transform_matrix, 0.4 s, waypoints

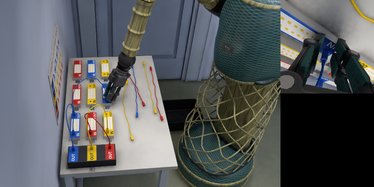R 736 -257 50, 41 -5 -91, 13 99 1, 25. Camera 1385 810 1219, -46 -58 -68, -81 59 4
matrix: -0.903 0.131 0.410 0.736 0.121 0.991 -0.049 -0.257 -0.413 0.005 -0.911 0.050; gripper: 0.025

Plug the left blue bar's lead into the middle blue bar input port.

matrix: -0.911 0.166 0.378 0.721 0.155 0.986 -0.058 -0.250 -0.383 0.006 -0.924 0.068; gripper: 0.026
